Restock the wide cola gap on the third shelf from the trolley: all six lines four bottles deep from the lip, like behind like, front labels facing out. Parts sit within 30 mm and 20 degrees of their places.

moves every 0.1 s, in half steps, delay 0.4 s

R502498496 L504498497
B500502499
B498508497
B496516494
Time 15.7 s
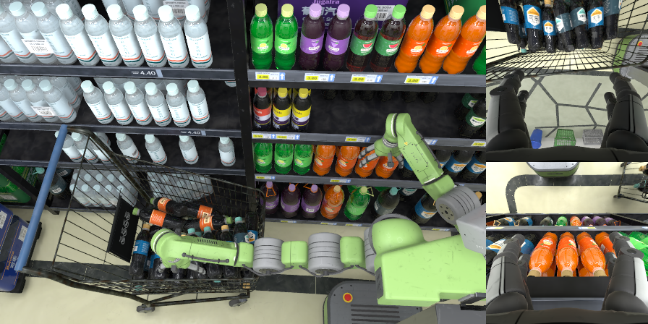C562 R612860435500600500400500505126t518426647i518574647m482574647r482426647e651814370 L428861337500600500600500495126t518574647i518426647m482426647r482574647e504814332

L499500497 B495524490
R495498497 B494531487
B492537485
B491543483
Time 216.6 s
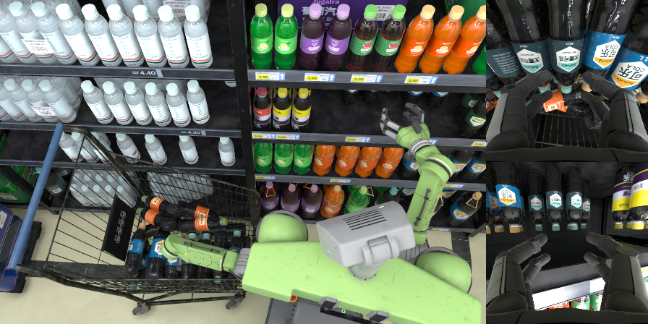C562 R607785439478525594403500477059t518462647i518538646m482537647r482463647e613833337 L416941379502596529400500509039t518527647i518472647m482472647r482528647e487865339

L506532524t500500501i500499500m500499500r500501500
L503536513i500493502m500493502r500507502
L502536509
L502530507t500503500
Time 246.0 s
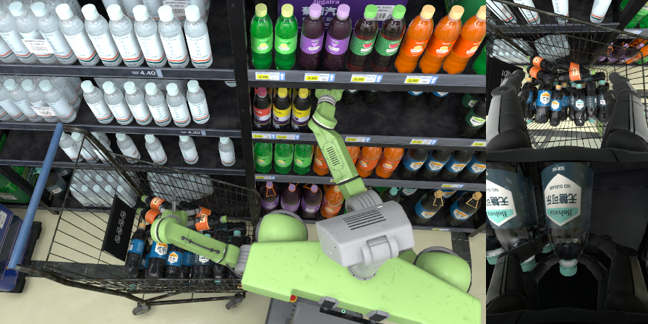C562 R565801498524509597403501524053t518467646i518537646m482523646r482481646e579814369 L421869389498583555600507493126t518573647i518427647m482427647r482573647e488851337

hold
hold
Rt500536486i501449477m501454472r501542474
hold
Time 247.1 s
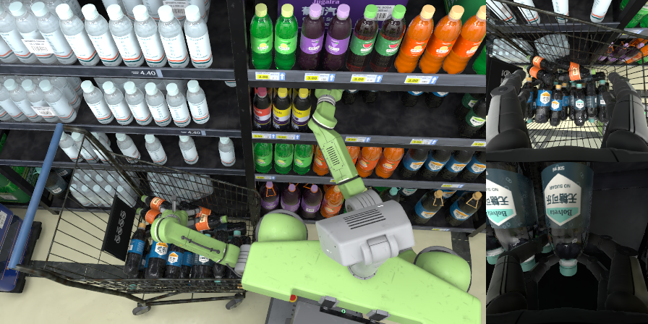C562 R565801498525510596403501525054t518467646i518537646m482523646r482480646e579814369 L421870389499584554600506493125t518570647i518430647m482430647r482570647e488851337

Rt500495500i500504500m500512500r500488500 L501616488469504485500t500494500i500511500m500512500r500489500
R502500494t500497500i500502500r500486500 L502618486467504485500t500493500i500509500m500505500r500495500
R499498481t500501500i500499500r500490500 L506616487468502487500t500492500i500504500m500504500r500496500
R496496463i500497500 L508614486468502487500i500500499m500501500r500499500
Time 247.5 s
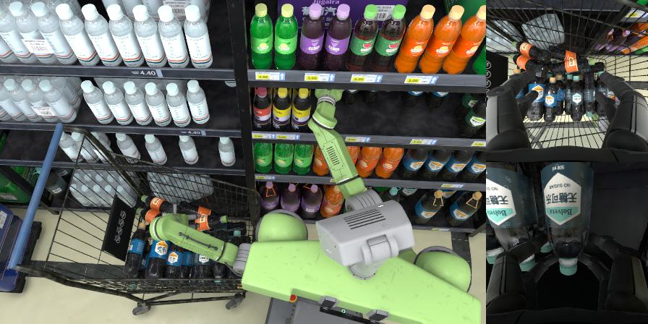C562 R565801498524509597403501525061t518464646i518540646m482526646r482477646e579814369 L420890388507591540599496491096t518557647i518445647m482446647r482553647e486854340

R497492443i500496500 L508604486470502488500t500495500i500513499m500515499r500485499
R500488425i500496500e500516477 L508588486474502491500t500501500i500501500m500501500r500499500e468506526
R510492405 L507566490481502495500t500498500i500499500
R522496390502500501500 L507544491487502496500
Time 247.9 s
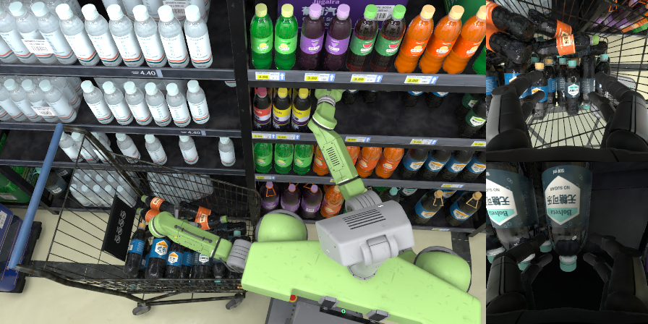C562 R564801497524509597403501524066t518460646i518543646m482536646r482465646e579814368 L421912385518596521598484490079t518549647i518454647m482454647r482546647e481855343

R530498378 L504522495
R534498372 L503508497498500499500
R534502370500500500500
R535506375496498501500e539544411 Le498496501
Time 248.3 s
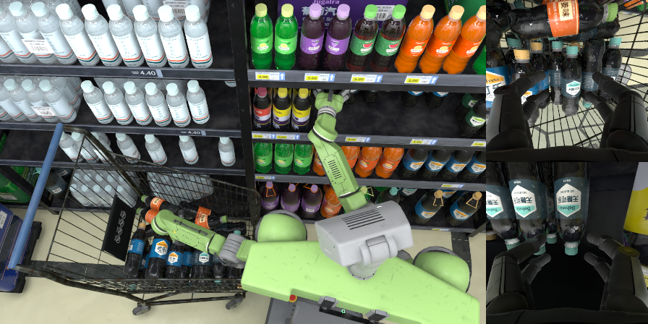C562 R564800483524510597403501524061t518462646i518539646m482537646r482463646e581821357 L423932382527596502596473493072t518546647i518458647m482459647r482541647e475856348

R548526403487490503500e549536420
R559546438480480505500e553532436 Le500496500
R556548464480478505500e544524454 Le500496500
R539534478484484504500
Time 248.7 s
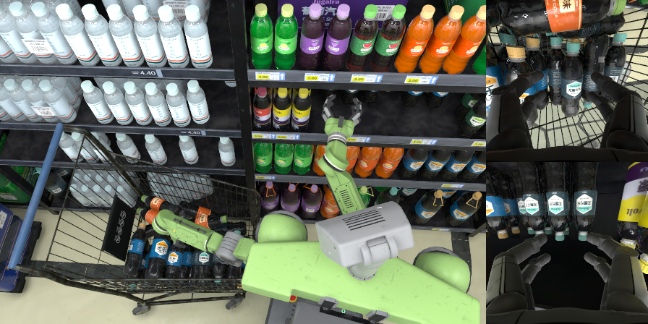C562 R571800454523509597403501523060t518462646i518538646m482537646r482463646e591834333 L423935381528596499596472493072t518544647i518456646m482456647r482544647e473856350

R522518488491492502500
R508508494496496501500
R503502497
hold
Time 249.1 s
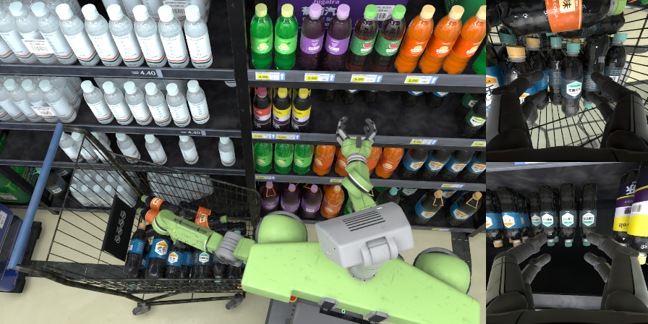C562 R580807442511520597401500511060t518462646i518538646m482537646r482463646e599839323 L423935381528596499596472493072t518544647i518456646m482456647r482544647e473855350

hold
hold
hold
L503504482501500498500t500499500i500502500m500502500r500498500
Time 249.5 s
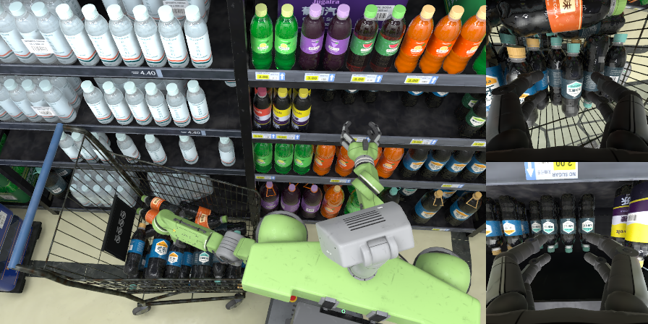C562 R583810441507525597400499507060t518462646i518538646m482537646r482463646e601839321 L423935382528596499596472493072t518544647i518456646m482456647r482544647e473855350

L504512462499500496500t500493499i500510499m500510499r500490499
L506520441498500493500t500498500i500502500m500501500r500499500
L507524429498500491500
L508528421499500489500
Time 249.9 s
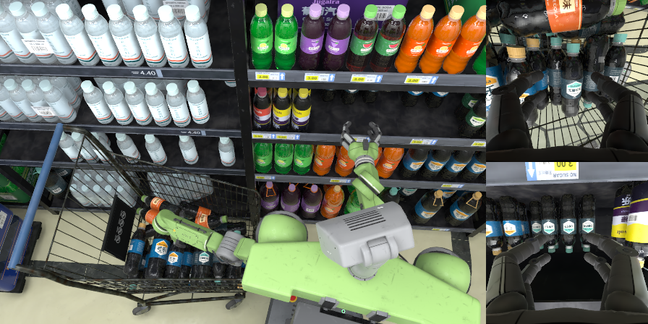C562 R583810441507525597400499507060t518462646i518538646m482537646r482463646e601839321 L423935381528596499596472493072t518544647i518456646m482456647r482544647e473855350

L508528419499500489500
L509528424498500491500
L511532432498500491500
L516538457
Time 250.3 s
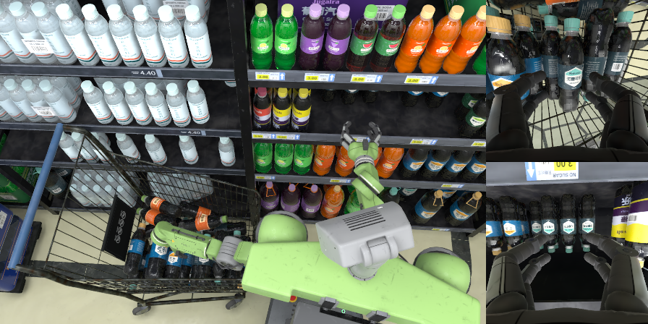C562 R583810441507525597400499507060t518462646i518538646m482537646r482463646e601839321 L424940369533594498594466494066t518542647i518459646m482459647r482541647e473856346

L518542480
L521540493
L515532498
L515528500
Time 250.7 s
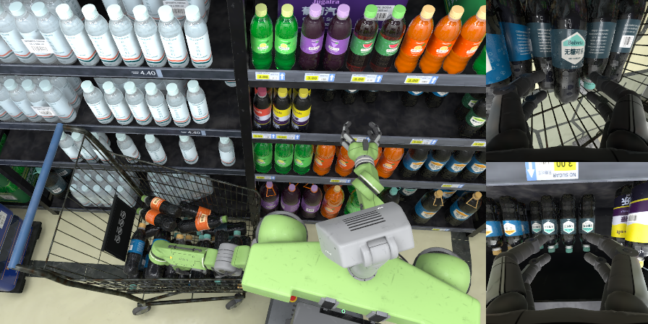C562 R583810441507525597400499507060t518462646i518538646m482537646r482463646e601839321 L426946354540592498591460494067t518542647i518459646m482458647r482542647e470857341

L511522499
L507512498
L505504497
hold
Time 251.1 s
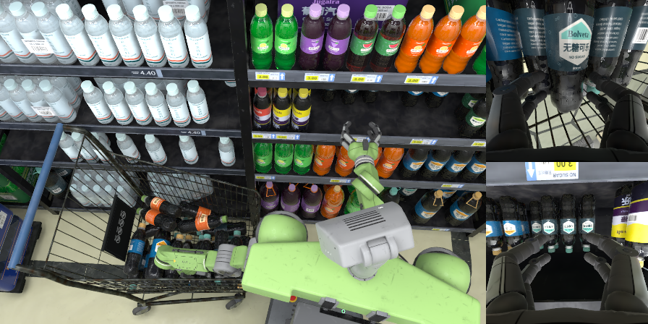C562 R583810441507525597400499507060t518462646i518538646m482537646r482463646e601839321 L430955353540591497591460494067t518542647i518459646m482458647r482542647e470858340

hold
Lt500502500
hold
L504502499t500501500i500504500m500504500r500496500
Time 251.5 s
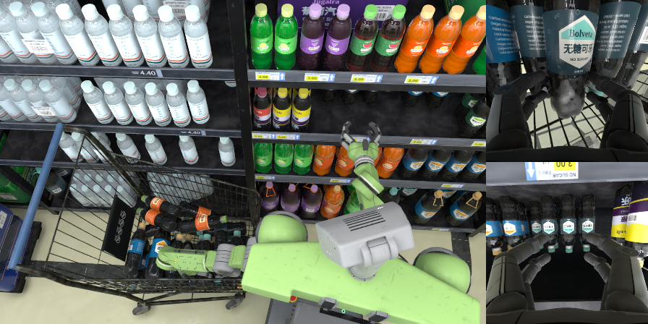C562 R583810441507525597400499507060t518462646i518538646m482537646r482463646e601839321 L431957353540592497591460494066t519541646i518459646m482458647r482542647e469858340

L506506500498500499500t500500501i500510500m500510500r500490500
L508508500i500512500m500512500r500488500
L508506500500500500500i500507500m500512500r500501500
L511506499t500489499i500513498m500512498r500485498
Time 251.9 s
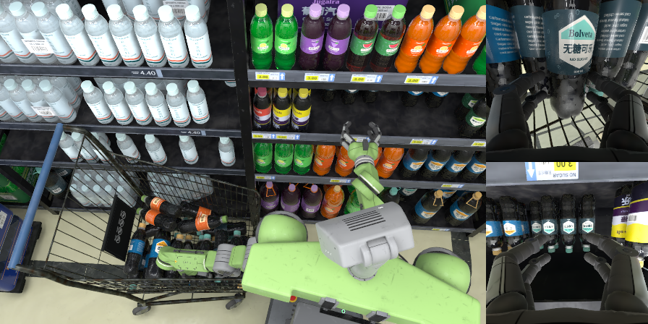C562 R583810441507525597400499507060t518462646i518538646m482537646r482463646e601839321 L431957353540592497591460494066t519541646i518459646m482458647r482542647e469858340

Lt500474494i500532490m500531490r500464489
Lt500461487i500548478m500548478r500447477
Lt500462487i500550477m500550477r500447477
L507500498r500449478
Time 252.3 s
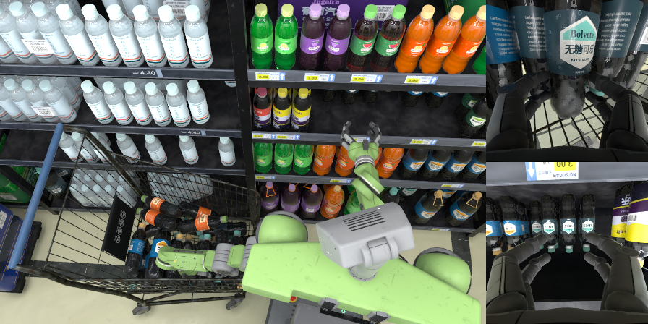C562 R583810441507525597400499507060t518462646i518538646m482537646r482463646e601839321 L431957353541591497591459494060t519541647i518465647m482465647r482540647e468857341

L502486499i500550477m500550477
L500470500
L494454500i500550476m500550476
L489442501
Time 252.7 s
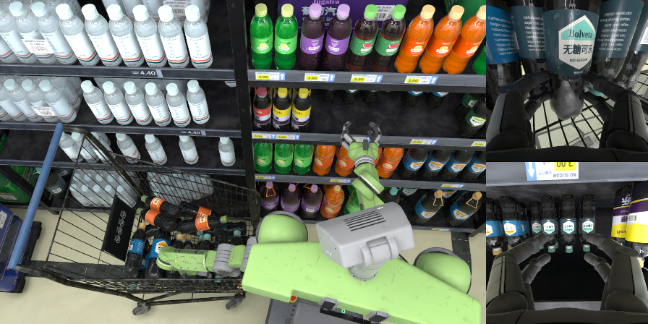C562 R583810441507525597400499507060t518462646i518538646m482537646r482463646e601839321 L431957353540592497591460494055t519537646i518465646m482465646r482536646e469858341

L484422500
L482410499
L479406500
L484414500
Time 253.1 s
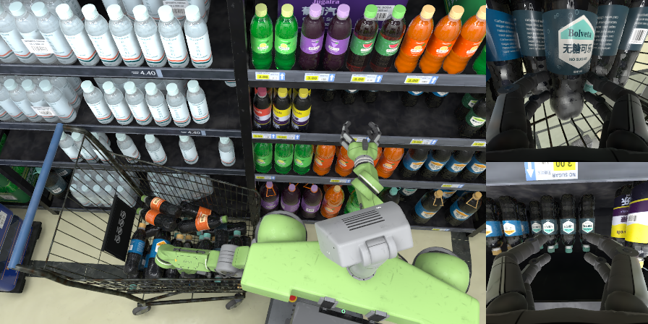C562 R583810441507525597400500507060t518462646i518538646m482537646r482463646e601839321 L430951353540591497591460495055t519536646i518465646m482465646r482536646e472858340

L485430500
L490452499
hold
hold
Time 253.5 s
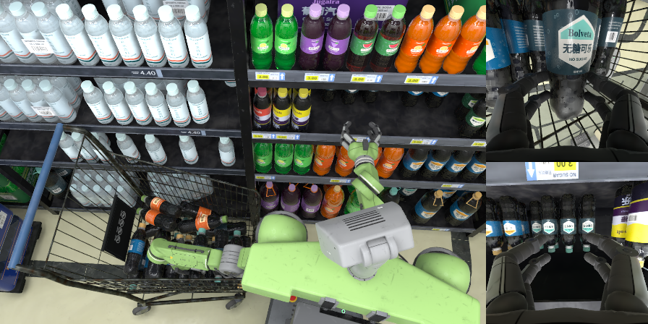C562 R583810441507525597400500507060t518462646i518538646m482537646r482463646e601839321 L426932353540592496592460495055t519536646i518465646m482465646r482536646e474855339

hold
hold
R489504495498492499500t500496500i500504500m500505500r500495500e501506498 L503492505502510501500
R474510491497480497500t500491500i500510500m500510500r500489500e500514500 L506488510504520501500e501500504
